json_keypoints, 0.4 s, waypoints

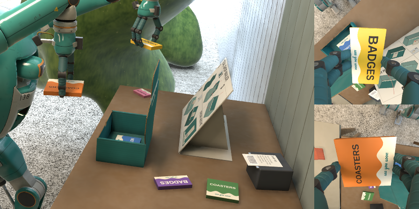R 383 -298 317, 1 1 -100, -26 97 1, 92, tips 0 -56 146, 12 54 147, -12 54 147. L 525 136 360, 0 0 -100, 61 80 0, 50, tips 0 33 145, 12 -33 146, -12 -33 146. Base. Camera 775 -1360 728, -12 92 -37, 98 16 10
{"right": {"points": [382.4, -299.3, 437.4, 398.0, -352.4, 317.1, 368.6, -244.1, 317.8], "thumb": [0.0, -55.5, 145.8], "index": [11.5, 53.9, 146.9], "middle": [-11.5, 53.6, 146.8]}, "left": {"points": [524.5, 135.8, 479.6, 545.8, 163.5, 359.7, 503.7, 108.1, 359.6], "thumb": [0.0, 33.5, 144.9], "index": [11.5, -33.3, 146.0], "middle": [-11.5, -33.1, 146.0]}, "base": [0.0, 0.0, 0.000]}

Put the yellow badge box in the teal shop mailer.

{"right": {"points": [383.3, -298.5, 437.8, 397.0, -344.5, 317.4, 371.4, -250.4, 318.1], "thumb": [0.0, -41.6, 146.0], "index": [11.5, 43.0, 147.7], "middle": [-11.5, 42.4, 146.8]}, "left": {"points": [525.6, 136.6, 479.6, 542.3, 158.4, 359.6, 509.1, 114.8, 359.5], "thumb": [0.0, 20.9, 142.1], "index": [11.5, -23.0, 144.2], "middle": [-11.5, -22.8, 144.2]}, "base": [-35.6, -37.9, 0.042]}
